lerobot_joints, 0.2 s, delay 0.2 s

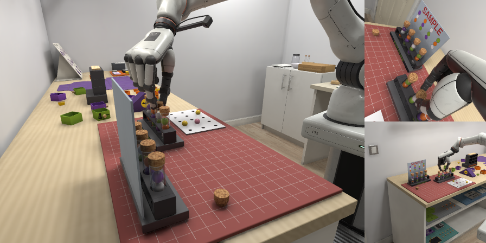R joints 29 34 71 19 68 -90, 732 -230 119, 2 1 -100, 89 45 3, 10, tips 22 43 176, 22 84 178, 9 64 89, -15 61 79, -31 59 72. Torso joints 427. Camera 1007 302 277, -52 -78 -35, -83 56 -2
{"j1.pos": 29.3, "j2.pos": 33.5, "j3.pos": 70.8, "j4.pos": 18.9, "j5.pos": 67.7, "j6.pos": -89.9, "grip.pos": 7, "thumb_x.pos": 21.7, "thumb_y.pos": 42.8, "thumb_z.pos": 176.3, "index_x.pos": 22.2, "index_y.pos": 83.9, "index_z.pos": 178.0, "middle_x.pos": 9.3, "middle_y.pos": 63.5, "middle_z.pos": 88.8, "ring_x.pos": -14.7, "ring_y.pos": 60.7, "ring_z.pos": 79.3, "little_x.pos": -31.2, "little_y.pos": 59.4, "little_z.pos": 72.3, "t1.pos": 427.4}

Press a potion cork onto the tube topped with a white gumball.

{"j1.pos": 29.2, "j2.pos": 33.9, "j3.pos": 71.3, "j4.pos": 19.6, "j5.pos": 66.8, "j6.pos": -90.2, "grip.pos": 0, "thumb_x.pos": 25.8, "thumb_y.pos": 72.5, "thumb_z.pos": 166.3, "index_x.pos": 27.3, "index_y.pos": 56.4, "index_z.pos": 167.0, "middle_x.pos": 9.3, "middle_y.pos": 63.5, "middle_z.pos": 89.9, "ring_x.pos": -14.7, "ring_y.pos": 60.7, "ring_z.pos": 80.3, "little_x.pos": -30.1, "little_y.pos": 58.6, "little_z.pos": 72.4, "t1.pos": 427.3}
